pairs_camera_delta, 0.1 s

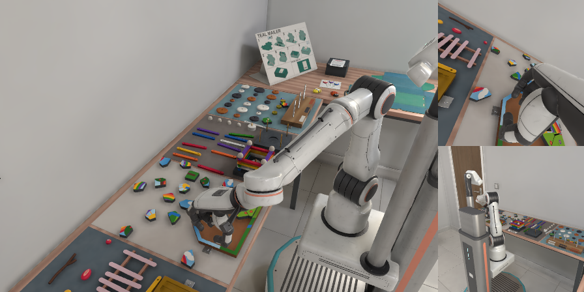R -28 260 936, -6 82 56, -76 -40 51, 23, tips 24 36 155, 24 98 156, 9 61 105, -14 57 92, -30 55 84. Camera 787, -1 -82 -57

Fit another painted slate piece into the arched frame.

position x=-37 y=+26 z=-28 rotation rx=-1.2 ry=-11.2 rz=-7.5 thumb thumb_x=+0 thumb_y=+0 thumb_z=+0 index index_x=-1 index_y=+0 index_z=+0 middle middle_x=+0 middle_y=+0 middle_z=+0 ring ring_x=+0 ring_y=+0 ring_z=+1 little little_x=+0 little_y=+0 little_z=+0
